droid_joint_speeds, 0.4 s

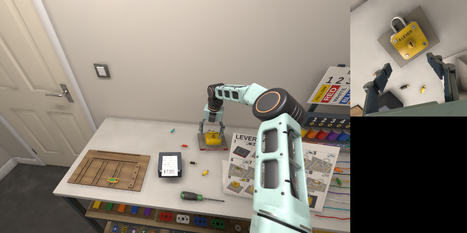R joints 16 66 41 63 -44 66 37, 669 25 117, 0 -4 -100, -22 -97 4, 94. Torso joints 446. Base. Camera 5 146 773, 77 10 -63, 13 -99 0

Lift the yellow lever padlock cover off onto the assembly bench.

[0.03, 0.21, 0.12, -0.43, -0.02, 0.19, -0.95, 0.27, 0.000, 0.000, 0.000, 0.000]
